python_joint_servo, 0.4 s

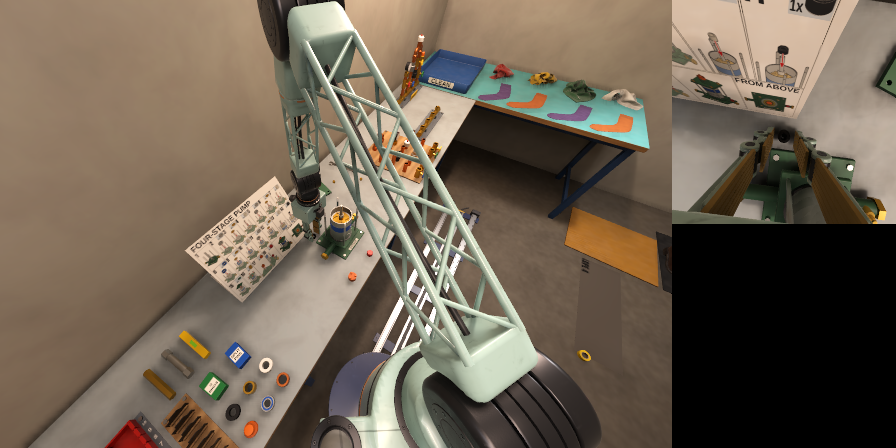R joints -24 62 111 1 7 -31, 662 287 832, 0 0 -100, 82 -58 0, 40. Torso joints 342. Base. Head -2 55. Camera 53 207 1761, 58 -2 -82, -4 -100 0
arm.servo_j([-0.426, 1.087, 1.938, 0.009, 0.119, -0.538])
arm.gripper.move(0.040)
torso.move(0.342)
base.move(0.000, 0.000, 0.000)
head.move(-0.038, 0.955)

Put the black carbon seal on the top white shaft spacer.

arm.servo_j([-0.427, 1.093, 1.938, 0.007, 0.109, -0.535])
